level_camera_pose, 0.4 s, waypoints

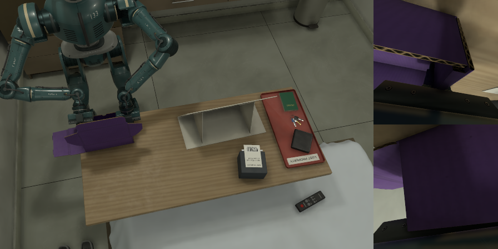R -436 1431 747, 15 52 -84, 98 1 18, 18. L -217 1462 798, 12 87 -48, 97 0 24, 9. Base. Camera 2283, 3 86 50, 100 -4 0
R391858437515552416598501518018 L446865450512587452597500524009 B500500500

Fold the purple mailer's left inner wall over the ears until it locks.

R391855437514552416599501517018 L446866449512586451597500524000
